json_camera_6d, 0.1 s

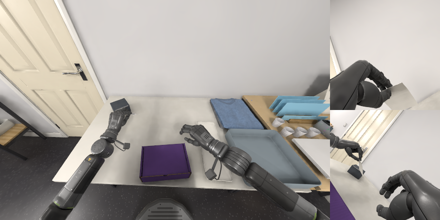R 96 125 534, -44 19 88, -48 -88 -5, 21, tips 15 29 124, 23 65 125, 7 65 125, -9 40 66, -22 39 60. L -211 23 640, 21 -27 94, -8 95 29, 0, tips 15 -41 124, 24 -51 126, 6 -53 125, -10 -42 56, -22 -42 51. Base. Head 0 41. Camera 1408, 0 -73 -68
{"right": {"position": [0.096, 0.125, 0.534], "rotation": [-0.761, 0.444, -0.473, -0.479, -0.876, -0.051], "gripper": 0.021, "thumb": [0.015, 0.029, 0.124], "index": [0.023, 0.065, 0.125], "middle": [0.007, 0.065, 0.125], "ring": [-0.009, 0.040, 0.066], "little": [-0.022, 0.039, 0.060]}, "left": {"position": [-0.211, 0.023, 0.640], "rotation": [0.974, 0.136, -0.182, -0.079, 0.954, 0.290], "gripper": 0.000, "thumb": [0.015, -0.041, 0.124], "index": [0.024, -0.051, 0.126], "middle": [0.006, -0.053, 0.125], "ring": [-0.010, -0.042, 0.056], "little": [-0.022, -0.042, 0.051]}, "base": [0.000, 0.000, 0.000], "head": [0.001, 0.721]}

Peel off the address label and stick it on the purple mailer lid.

{"right": {"position": [0.109, 0.134, 0.538], "rotation": [-0.711, 0.497, -0.497, -0.618, -0.779, 0.105], "gripper": 0.020, "thumb": [0.015, 0.029, 0.124], "index": [0.023, 0.065, 0.125], "middle": [0.007, 0.065, 0.125], "ring": [-0.009, 0.040, 0.065], "little": [-0.021, 0.039, 0.059]}, "left": {"position": [-0.182, 0.050, 0.615], "rotation": [0.890, 0.288, -0.354, -0.173, 0.931, 0.323], "gripper": 0.000, "thumb": [0.017, -0.055, 0.118], "index": [0.021, -0.041, 0.122], "middle": [0.005, -0.046, 0.122], "ring": [-0.011, -0.043, 0.056], "little": [-0.022, -0.042, 0.051]}, "base": [0.000, 0.000, 0.000], "head": [0.001, 0.721]}
